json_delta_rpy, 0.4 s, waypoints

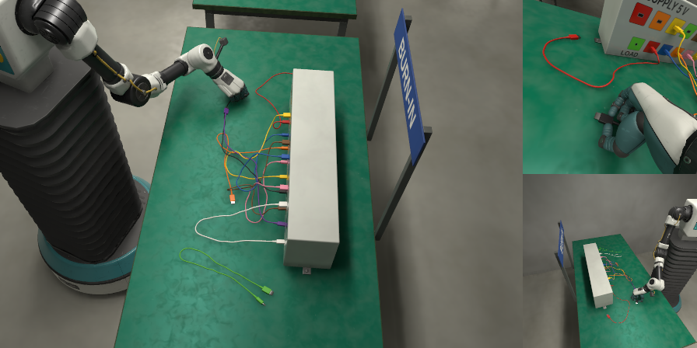R 460 -447 -5, 29 -5 -96, -17 -99 0, 6, tips 18 28 106, 19 56 107, 6 43 74, -10 41 66, -21 40 59. Base. Camera -710 -1036 1344, 53 22 -82, 42 -91 3

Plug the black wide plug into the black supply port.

{"arm": {"position": {"x": -1.5, "y": 1.3, "z": 8.7}, "rotation": {"roll": -0.1, "pitch": 0.4, "yaw": -0.6}, "grip": 0.00, "thumb": {"thumb_x": 2.4, "thumb_y": 21.6, "thumb_z": -10.2}, "index": {"index_x": 4.7, "index_y": -19.5, "index_z": -13.4}, "middle": {"middle_x": 0.1, "middle_y": 0.1, "middle_z": -5.2}, "ring": {"ring_x": 0.1, "ring_y": 0.0, "ring_z": -5.3}, "little": {"little_x": 0.8, "little_y": 0.1, "little_z": -4.2}}, "base": {"forward": 0.0, "left": 0.1, "turn_left": 0.0}}
